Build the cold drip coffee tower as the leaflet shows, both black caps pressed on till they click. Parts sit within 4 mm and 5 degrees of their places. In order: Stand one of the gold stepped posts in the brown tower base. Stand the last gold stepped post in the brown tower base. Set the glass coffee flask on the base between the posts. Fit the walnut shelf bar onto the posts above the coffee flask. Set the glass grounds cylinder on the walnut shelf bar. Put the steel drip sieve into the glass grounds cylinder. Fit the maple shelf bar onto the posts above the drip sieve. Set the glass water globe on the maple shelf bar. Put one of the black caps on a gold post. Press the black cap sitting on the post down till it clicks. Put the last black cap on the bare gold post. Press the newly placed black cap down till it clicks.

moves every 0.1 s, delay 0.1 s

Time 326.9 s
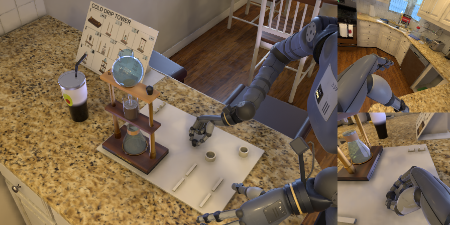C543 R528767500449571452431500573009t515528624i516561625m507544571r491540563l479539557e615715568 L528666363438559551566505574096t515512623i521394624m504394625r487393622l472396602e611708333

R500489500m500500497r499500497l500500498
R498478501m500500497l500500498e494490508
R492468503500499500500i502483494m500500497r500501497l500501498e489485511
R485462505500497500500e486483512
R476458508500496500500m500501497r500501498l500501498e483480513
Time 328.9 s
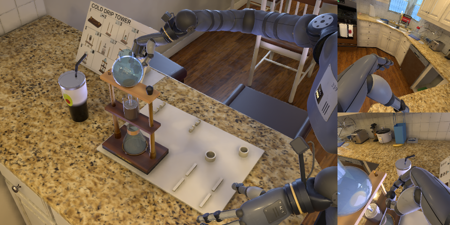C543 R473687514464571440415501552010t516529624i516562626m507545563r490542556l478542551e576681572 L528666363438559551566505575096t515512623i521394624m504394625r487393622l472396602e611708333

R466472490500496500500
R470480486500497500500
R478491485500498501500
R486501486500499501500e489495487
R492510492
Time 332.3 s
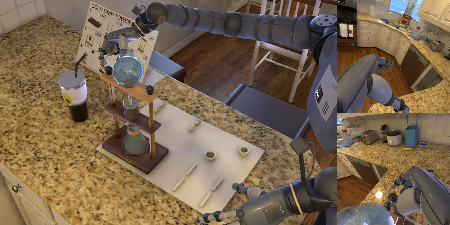C543 R454680506470571437410501545019t515523624i515570626m507544569r490542560l478541555e560675557 L528666363438559551566505574096t515512623i521394624m504394625r487393622l472396602e611708333

Rt500505500i500495500m500500505r500499505l501499504
R500501500500500499500i500494500m500500503
R500501500t500505500i500493500
R500501500t499504500i500493500
R500502500t499504500i500493500
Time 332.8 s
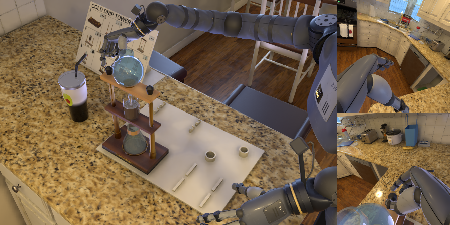C543 R454681506470571437410502545011t515528624i515564626m506543574r490540566l479539559e560675556 L528666363438559551566505574096t515512623i521394624m504394625r487393622l472396602e611708333

R499504500t500504500i501493500
R499504500t500504500i501493500
R500505499t500504500i501493499
R500507498t500505500i500500499
R500509499t500505498i500495498
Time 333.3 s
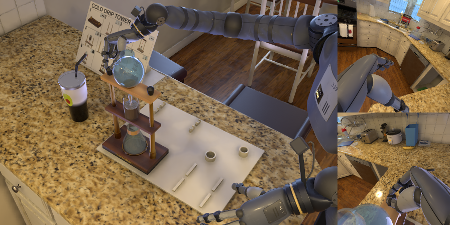C543 R454682505470571437410502544001t515532625i516554626m506543574r490540566l479539559e560676556 L529666363438559551566505574096t515512623i521394624m504394625r487393622l472396602e611708333

R499510499t500508497i501491497m500500498r500501498l500500499
R498512500t499506498m500500497l500500498
R498513500m500500497r500500497l500500497
Rt499508498i501492498m500500497r500500497
hold
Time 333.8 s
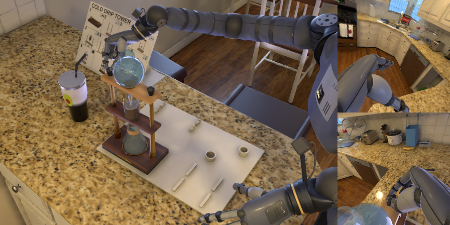C543 R454683505469571436410501544001t516532624i516554626m506544571r490540563l478539557e560677556 L529665363438559551566505574096t515512623i521394624m504394625r487393622l472396602e611708333

hold
R498512499
R498510499t499506498i501495498m500500499
R499503499t499502499i500498499m500500499
R499492500t500499500i500501500m500500501
R499479503t500498500i499502500m500500501
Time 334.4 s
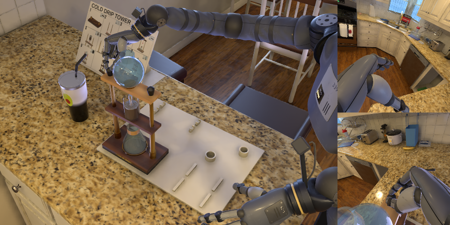C543 R454682505470571436410502545001t516532624i516553626m506544569r490541561l478539556e560677556 L529666363438559551566505574096t515512623i521394624m504394625r487393622l472396602e611708333

R500468509t500495500i499506500r500500501
R502467520t500488500i499517500m500500502r500500502l500500502e501481507
R504470531t499481500i499522500
R503471540t499479500i499524500m500500502r500500502
R502471544t500487500m500500502r500500502l501500502
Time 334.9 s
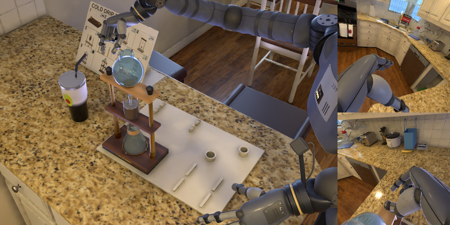C543 R454668513470572437410502545021t516520624i515569626m506544572r490540563l478539558e560669558 L529666363438559551566505574096t515512623i521394624m504394625r487393622l472396602e611708333

R501473540t500496500m500500502r500500502
R502476535t500501500
R502480526m500500501r500500501
R502486519500500500500
R501493510
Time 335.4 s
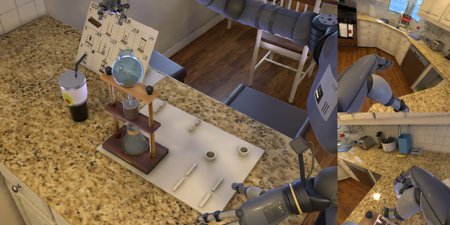C543 R456654534471571436410502544040t515509624i515584626m506543574r490540566l479539559e562660562 L528666363438559551566505575096t515512623i521394624m504394625r487393622l472396602e611708333

hold
hold
hold
R500500500
hold
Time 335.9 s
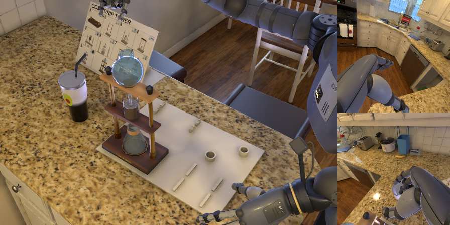C543 R456653536471571437410502544040t515509624i515584626m506543574r490540566l479539559e562660562 L528666363438559551567505574096t515512623i521394624m504394625r487393622l472396602e611708333

hold
hold
hold
hold
hold
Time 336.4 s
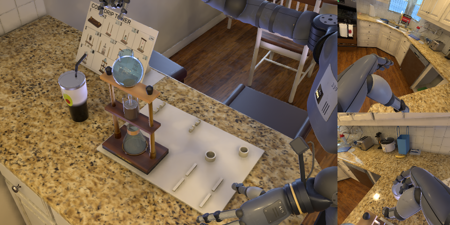C543 R456653536470571437410502544040t515509624i515584626m506543574r490540566l479539559e562660562 L528666363438559551567505574096t515512623i521394624m504394625r487393622l472396602e611708333

done
